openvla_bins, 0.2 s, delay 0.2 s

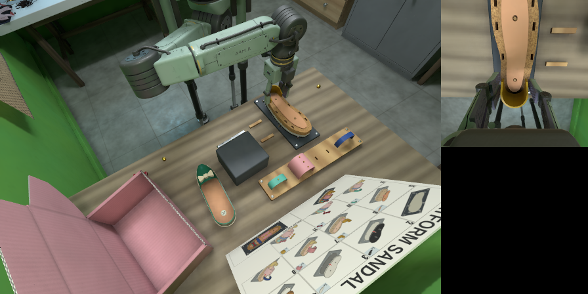R 189 -179 732, 11 47 88, -86 49 -16, 54. Base. Camera 1441, -11 -47 -88

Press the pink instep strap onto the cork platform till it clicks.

128 128 128 128 128 128 119 128 128 128
